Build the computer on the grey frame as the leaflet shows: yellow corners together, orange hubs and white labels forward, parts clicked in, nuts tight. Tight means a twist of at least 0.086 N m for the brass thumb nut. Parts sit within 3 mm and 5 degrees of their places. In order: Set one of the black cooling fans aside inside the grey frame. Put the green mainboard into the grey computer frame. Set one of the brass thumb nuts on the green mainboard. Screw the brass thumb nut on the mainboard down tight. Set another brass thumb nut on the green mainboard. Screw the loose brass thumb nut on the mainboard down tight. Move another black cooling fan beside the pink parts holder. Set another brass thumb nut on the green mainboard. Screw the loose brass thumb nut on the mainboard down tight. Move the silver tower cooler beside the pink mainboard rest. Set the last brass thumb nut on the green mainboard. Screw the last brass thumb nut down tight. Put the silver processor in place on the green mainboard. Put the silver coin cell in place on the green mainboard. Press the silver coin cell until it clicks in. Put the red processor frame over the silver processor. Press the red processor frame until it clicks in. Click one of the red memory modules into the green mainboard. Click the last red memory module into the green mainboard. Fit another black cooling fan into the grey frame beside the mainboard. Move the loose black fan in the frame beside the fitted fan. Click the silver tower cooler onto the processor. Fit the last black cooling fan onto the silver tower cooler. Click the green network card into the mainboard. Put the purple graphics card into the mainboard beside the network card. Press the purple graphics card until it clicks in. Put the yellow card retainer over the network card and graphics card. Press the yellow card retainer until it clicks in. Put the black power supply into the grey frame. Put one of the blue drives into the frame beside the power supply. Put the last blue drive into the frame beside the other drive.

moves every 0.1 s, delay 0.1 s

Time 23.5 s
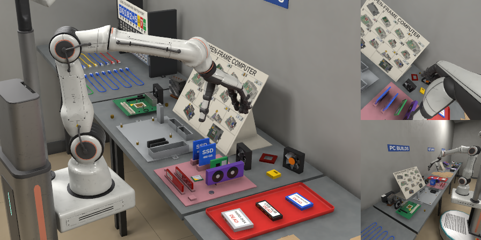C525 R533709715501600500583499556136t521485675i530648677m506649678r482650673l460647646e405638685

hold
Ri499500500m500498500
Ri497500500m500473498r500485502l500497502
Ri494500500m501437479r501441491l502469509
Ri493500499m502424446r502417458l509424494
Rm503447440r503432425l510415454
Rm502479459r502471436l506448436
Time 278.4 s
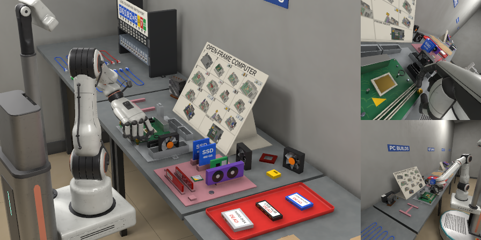C525 R451768770505600497575494434000t511553654i539578656m509563596r486560586l469558577e416658698

Rt509507498m500500501
Ri496493496r500500501
Rt510506496i496493495l500500501
Rt511507496i495493495m500500501
Rt512507496i495493495
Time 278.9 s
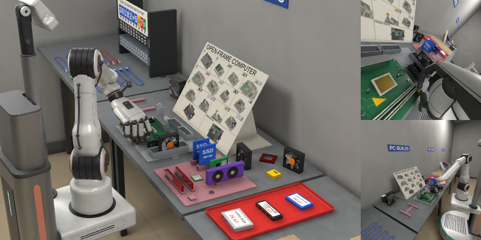C525 R451768770505600497575494434000t513554655i535577656m509563598r486559587l469558579e416658698

Rt513507496i495493495
Rt513508495i495492494
Rt512509495i497492495r500500501
Rt512510495
Rt507498500i499503501
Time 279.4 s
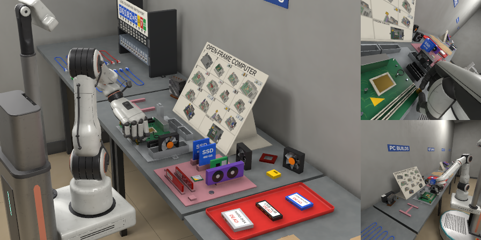C525 R451768769505600497575494434000t518551655i526578655m509563598r486559588l469558579e416658698

Rt507495500i499506501
Rt505494500i499507501
Rt498497499i502504500
Rt491501500i508500500
Rt487505500i512495500
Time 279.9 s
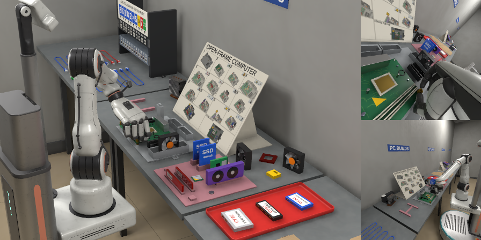C525 R451768770505600497575494434007t523545654i527585656m509563598r486559588l469558579e416658698

Rt489506500i511494500
Rt496507499i504493499
Rt503509498i497492497
Rt508511497i493490496
Rt509507498
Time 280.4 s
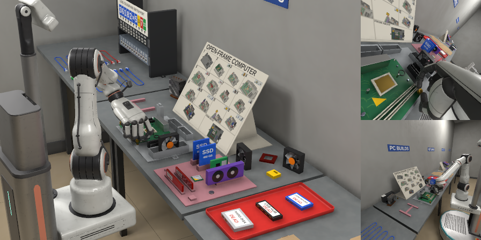C525 R451768770505600497575494434000t512555654i537576655m509563598r486559588l469558579e416658698

hold
Rt510506497i496493496
hold
Rt511506496i495493495
Rt513507496i495493495
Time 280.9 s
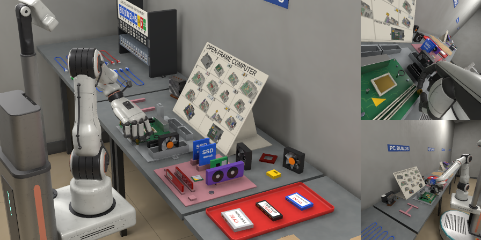C525 R451768770505600497575494434000t512554654i534577656m509563598r486559588l469558579e416658698

Rt514507496
Ri497493495
Rt513508496
Rt510508496
Rt509503498i500498499
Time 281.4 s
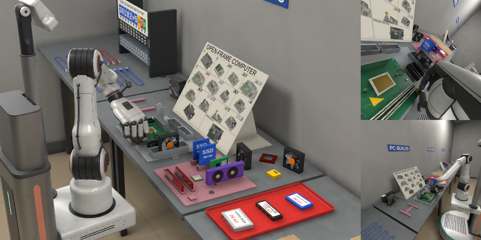C525 R451768769505600497575494434000t517553654i527578655m509563598r486559588l469558579e416658698

Rt508495500i499505501
Rt508492500i499507501
hold
hold
hold
hold
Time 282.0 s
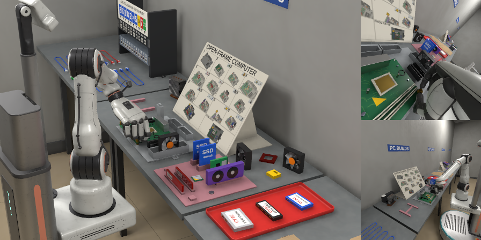C525 R451768770505600497575494434007t524545654i526585656m509563598r486559588l469558579e416658699

hold
Rt500501500i500501500m500500503r500500503l501499503
Ri499502501r500498505l501498504
Rt500502500i499501501m500500503l501498504
R500499499500497499500m500500503r500499502l500500502
R500500499499493499500r500500501l500500501
R500500499499489499500m499500503
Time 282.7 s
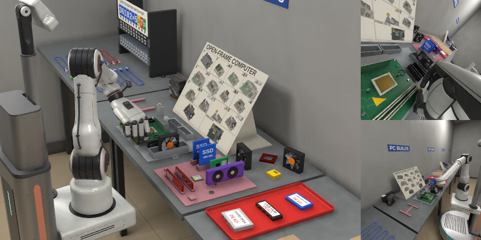C525 R451768770506600497576493435007t525546654i525587657m509563602r486557593l470555584e416658698

R501500499500487499500
R501500499500489499500m500499502
R501500499500492500500
R501500499500496500500
hold
